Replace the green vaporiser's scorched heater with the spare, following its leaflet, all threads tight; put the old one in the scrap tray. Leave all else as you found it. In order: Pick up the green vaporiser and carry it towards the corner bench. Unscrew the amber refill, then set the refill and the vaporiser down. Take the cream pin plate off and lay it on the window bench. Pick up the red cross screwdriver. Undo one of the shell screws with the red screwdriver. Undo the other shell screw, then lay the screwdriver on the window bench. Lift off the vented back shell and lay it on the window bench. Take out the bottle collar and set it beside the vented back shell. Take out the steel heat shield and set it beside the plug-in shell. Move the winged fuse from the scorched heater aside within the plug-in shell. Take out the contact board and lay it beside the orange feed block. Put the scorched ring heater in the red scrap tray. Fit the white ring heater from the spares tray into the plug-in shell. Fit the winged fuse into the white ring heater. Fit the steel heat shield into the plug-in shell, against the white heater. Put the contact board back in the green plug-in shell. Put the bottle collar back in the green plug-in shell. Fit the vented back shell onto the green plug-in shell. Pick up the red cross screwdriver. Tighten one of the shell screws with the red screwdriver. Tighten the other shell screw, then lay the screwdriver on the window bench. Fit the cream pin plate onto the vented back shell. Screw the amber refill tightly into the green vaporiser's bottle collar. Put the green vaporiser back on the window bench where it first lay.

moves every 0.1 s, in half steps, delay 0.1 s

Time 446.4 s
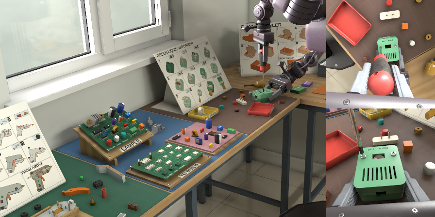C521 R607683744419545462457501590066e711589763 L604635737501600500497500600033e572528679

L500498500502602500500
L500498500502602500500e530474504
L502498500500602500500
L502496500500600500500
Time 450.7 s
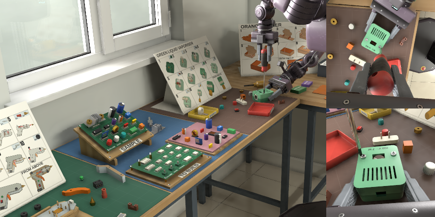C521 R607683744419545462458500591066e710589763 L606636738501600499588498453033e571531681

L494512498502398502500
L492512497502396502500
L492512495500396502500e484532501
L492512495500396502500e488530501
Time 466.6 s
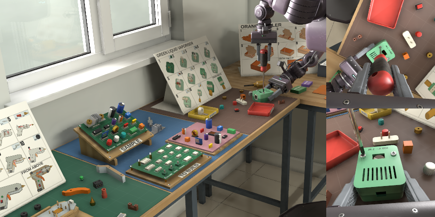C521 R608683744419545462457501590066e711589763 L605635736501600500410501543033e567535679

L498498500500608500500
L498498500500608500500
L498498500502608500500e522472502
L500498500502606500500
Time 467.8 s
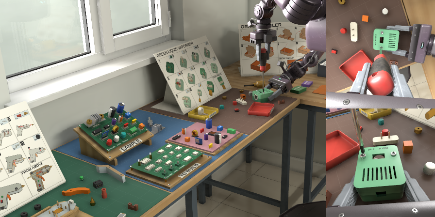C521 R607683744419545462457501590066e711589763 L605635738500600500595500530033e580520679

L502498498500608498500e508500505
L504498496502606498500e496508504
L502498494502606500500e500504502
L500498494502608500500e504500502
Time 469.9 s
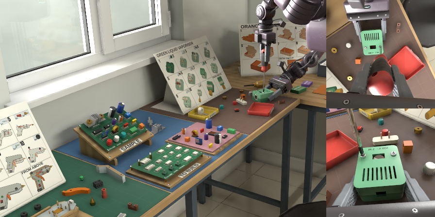C521 R607683744419545462458500591066e710589763 L606635737500600499546499411033e578524680

L496512498502390498500
L496512500502390500500
L496512498500390500500
L496512498500390500500e480536502
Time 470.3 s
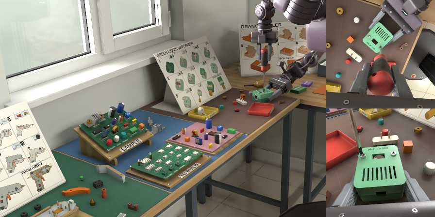C521 R607683744419545462458500591066e710589763 L606635738501600499597499475033e571531680

L494512496502390500500
L494512496502392502500
L494512496500392502500
L494512494500390500500
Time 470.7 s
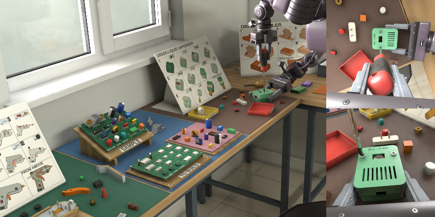C521 R607683744419545462458500591066e711589763 L605635738501600499584499555033e567538680

L496512494500390502500e486534501
L497512492500390502500e498516504
L499512492500390502500e498512502
L501510492500390500500e498510502
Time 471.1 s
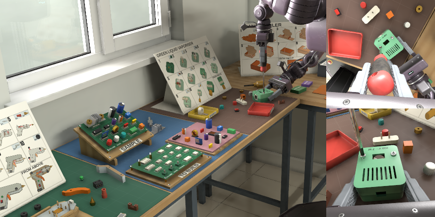C521 R607683744419545462457500590066e711589763 L605636737500600500515500599033e565541680

L500506494500390498500e496508500
L500506494500390498500e500502500
L502506494500390500500e500506502
L502506494500392500500e500506502
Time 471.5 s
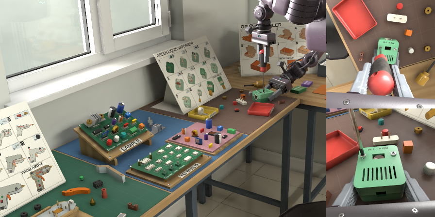C521 R607683744419545462457500590066e710589763 L605636736500600499437501577033e565541679

L502506496500392500500e500508502
L502506496500390500500e502502502
L502506496500390500500
L502506496502398500500e494522502
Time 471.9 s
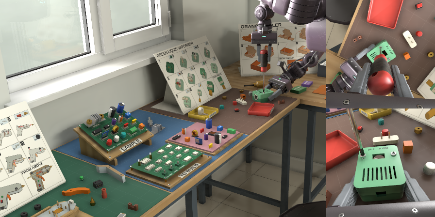C521 R607683744419545462457500590066e710589763 L605636736501600499401501516033e565541680

L500506498502436500500
hold
hold
L498506498502498500500
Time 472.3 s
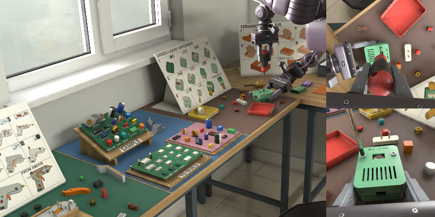C521 R607683744419545462457501590066e710589763 L606636736501600499403501478033e564544680

hold
hold
L498498498
L498490498502508500500e506478498
L498488498502546500500e514460499
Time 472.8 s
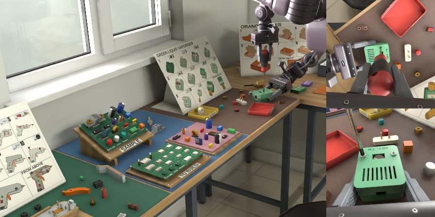C521 R607683744419545462457501591066e711589763 L606636736501600499402501478033e564542679

L498492496502588500500e516462499
L496496494500604500500
L494498496500606500500
L494498500502608500500
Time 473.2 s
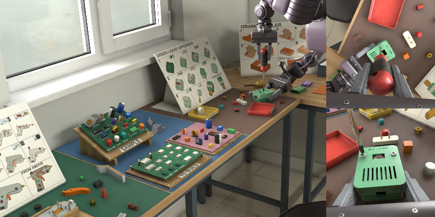C521 R607683744419545462457501590066e711589763 L605635736501600500405501532033e566536679

L494498500502608500500
L496498500500606500500
L498498500502608500500e522474504
L498498502502608500500
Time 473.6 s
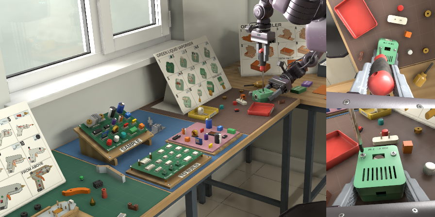C521 R607683744419545462457501590066e711589763 L604635736501600499470501595033e571529679

L498498502502608500500
L500498502502608500500e530474504
L502498502500606500500
L502498502500606500500e536474507
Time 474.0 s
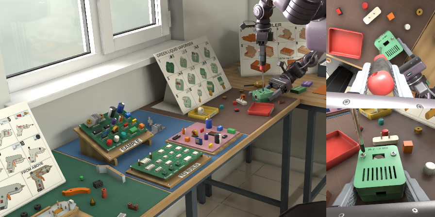C521 R607683744419545462457501590066e711589763 L604635737500600500550500586033e577523679

L502498500502608498500
L502498498502608498500e510496503
L504498498502608500500e500508504
L504498500502608500500e504506506
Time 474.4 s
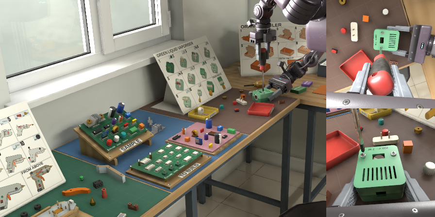C521 R607683744419545462457501590066e711589763 L605635738501600500598499521033e580520679

L504498498500606500500e506504506
L504498496500606500500e502504504
L504498494500608500500e500506504
L504498494502608498500
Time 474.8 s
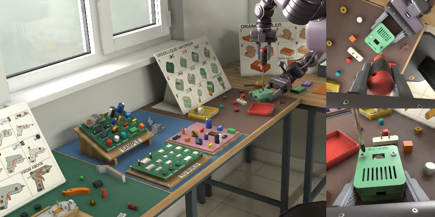C521 R607683744419545462457501590066e711589763 L605635738500600500581499442033e581520680

L504498494502608498500e506498502
L503498492500608500500e500504502
L501500492500600500500e504502502
L500498496500562500500
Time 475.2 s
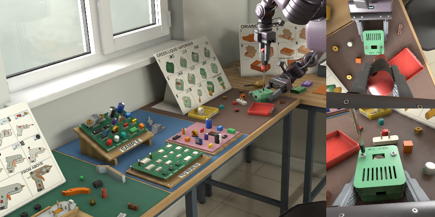C521 R607683744419545462457500590066e711589763 L606635737501600500512499401033e581519679

hold
L500498496500502500500
hold
hold
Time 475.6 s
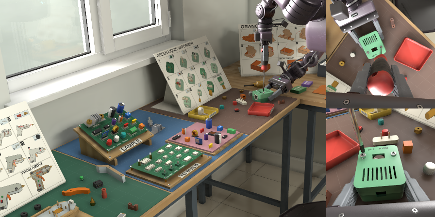C521 R607683744419545462457501590066e711589763 L606635737501600499494499400033e582519679

L500500496
L502500494
L502502494
L500504496
L500506496
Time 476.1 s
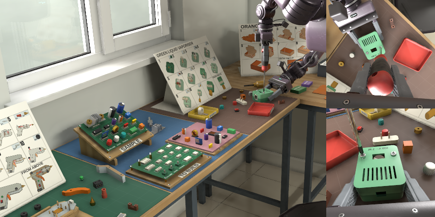C521 R607683744419545462457501590066e711589763 L607635737501600499494499400033e582519680

L500508498502494500500
L498506498500456500500
L496506500500412500500
L496506502500394500500
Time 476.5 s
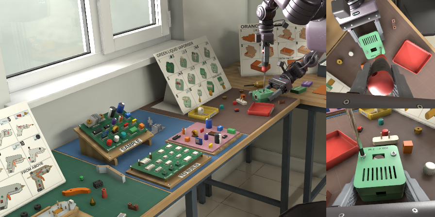C521 R607683744419545462458500591066e711589763 L607636737500600500518500402033e579522680

L494504500500392500500
L494504500500392500500
L494504498500390500500
L492504497500390500500
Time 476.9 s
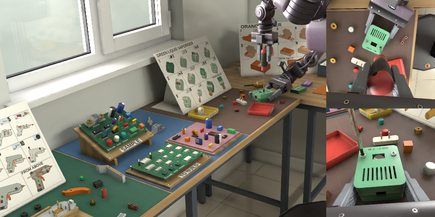C521 R607683744419545462457500590066e711589763 L606636738501600499585499447033e572529680

L492504495500392500500e480532502
L494504496500392502500e484530503
L494504494498390502500
L494504494498390502500
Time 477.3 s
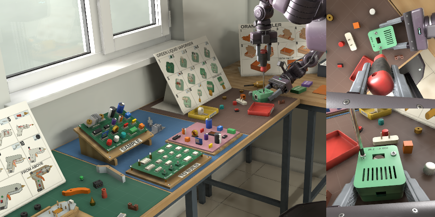C521 R607683744419545462457500590066e710589763 L605636738501600500596499527033e567536680

L495504492498392502500
L495504490498392500500e488526499
L497504490498390500500e494514500
L499504490498390502500e498510502
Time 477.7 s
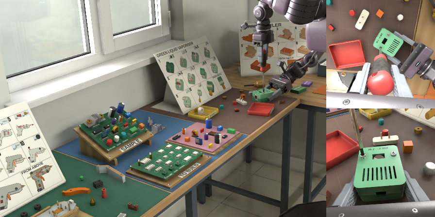C521 R607683744419545462457500590066e711589763 L604636737502600500545499589033e564541679

L501504490498392502500e502502502
L501504490498392500500e502504502
L501504490498392500500e504504504
L503504492498392500500e502506504
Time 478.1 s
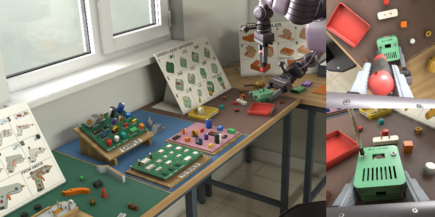C521 R607683744419545462457500590066e711589763 L604636736501600501474500596033e564541678

L505504492496390500500e504508506
L504504494496392500500e506506506
L504504494498392500500e510496507
L504504494498392500500
